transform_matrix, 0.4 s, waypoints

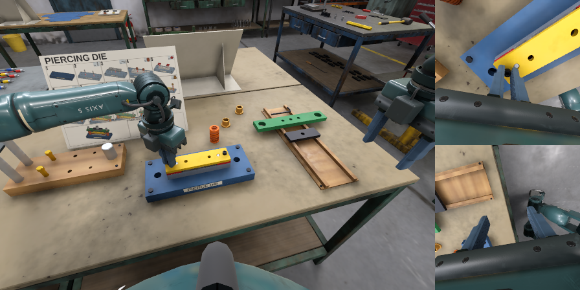R 388 -331 212, -1 -1 -100, -97 -26 1, 68. L 479 133 79, 0 0 -100, -53 -85 0, 12. Base. Head 0 43. Camera 112 0 481, 73 0 -68, 0 -100 0
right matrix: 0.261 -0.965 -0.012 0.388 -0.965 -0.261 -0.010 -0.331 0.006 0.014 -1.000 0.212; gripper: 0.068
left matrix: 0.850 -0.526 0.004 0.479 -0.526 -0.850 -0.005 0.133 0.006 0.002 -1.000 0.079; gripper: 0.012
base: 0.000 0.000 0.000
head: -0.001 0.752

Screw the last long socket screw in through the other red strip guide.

right matrix: 0.261 -0.965 -0.012 0.388 -0.965 -0.261 -0.009 -0.331 0.006 0.014 -1.000 0.213
left matrix: 0.653 -0.758 0.003 0.478 -0.758 -0.653 -0.006 0.133 0.006 0.002 -1.000 0.079; gripper: 0.000
